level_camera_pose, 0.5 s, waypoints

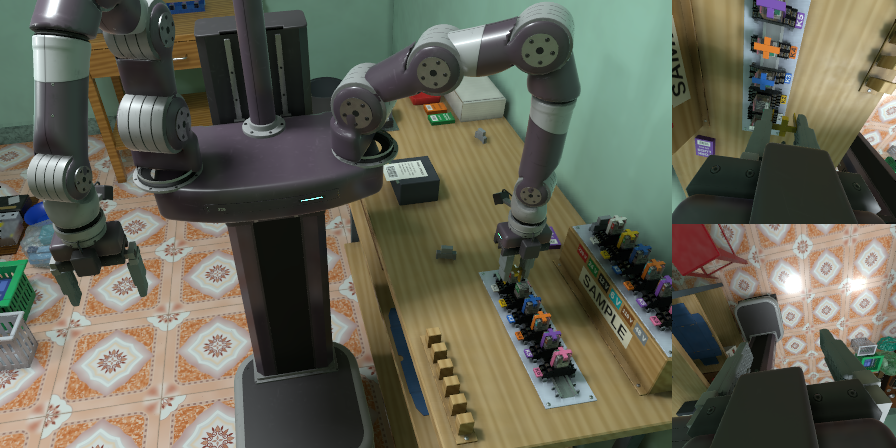R -386 661 625, 0 100 0, -99 0 -16, 94. L 341 854 835, 0 100 1, -99 0 -16, 33. Base. Camera 985, -2 65 76, 100 3 0
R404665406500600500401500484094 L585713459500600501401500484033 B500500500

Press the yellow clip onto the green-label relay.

L594717464499600500401499484023
